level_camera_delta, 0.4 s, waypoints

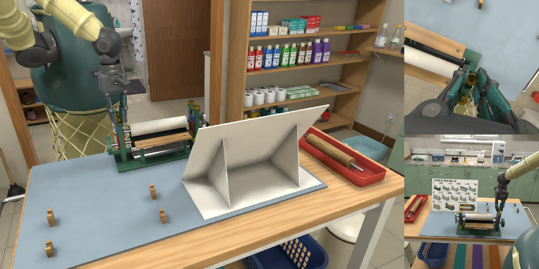R -277 375 855, 0 100 -1, -88 0 -48, 20. Base. Camera 1439, 0 46 89, 100 0 0

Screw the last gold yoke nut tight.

R498499501500610501513 B500500500
